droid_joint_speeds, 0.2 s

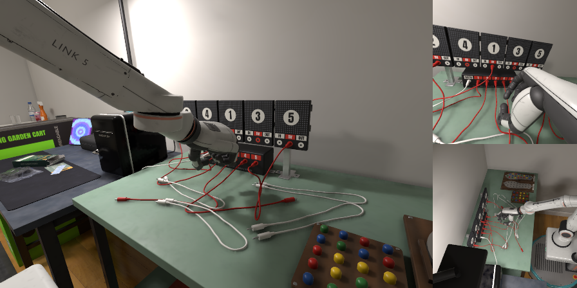R joints 11 -12 138 -84 -12 116, 587 -15 867, 34 36 -87, 89 -41 19, 3, tips 24 49 155, 26 84 157, 9 62 105, -14 57 94, -31 56 84. Torso joints 328. Base. Camera 125 -385 1097, 77 58 -28, 59 -81 -6

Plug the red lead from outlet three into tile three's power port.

[0.14, -0.02, 0.15, -0.28, -1.02, 0.06, 0.97, 0.000, 0.000, 0.000, 0.000, 0.000, 0.000, 0.000, 0.000, 0.000, 0.000, 0.000, 0.000, 0.000, 0.000, 0.000, 0.000, 0.000, 0.000, 0.00]
